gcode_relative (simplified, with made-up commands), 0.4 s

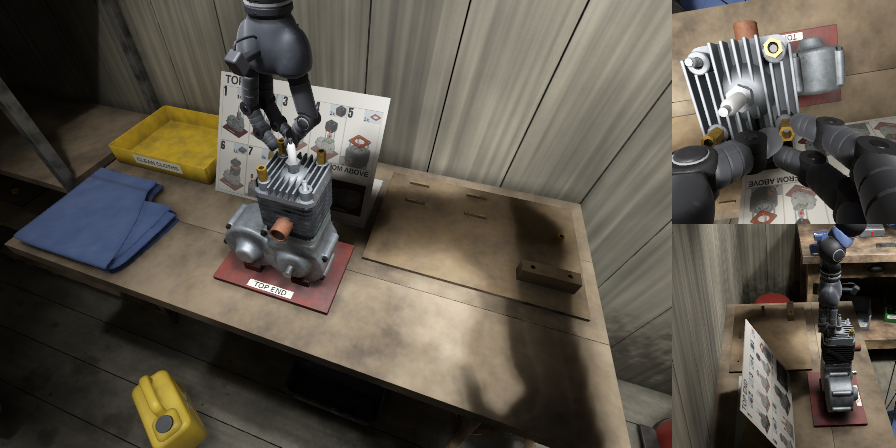R 578 198 305, 0 1 -100, 33 94 1, 0, tips 0 -12 176, 15 14 179, -15 1 174. Base. Camera 134 15 607, 66 15 -74, 21 -98 0

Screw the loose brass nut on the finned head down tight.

G91 G1 X-0.1 Y-1.0 Z-0.1 A0.2 B0.0 C-9.9 S3.9
M100 (thumb) 0.0 -13.9 4.4
M100 (index) 0.0 16.0 4.5
M100 (middle) 0.0 6.3 1.3
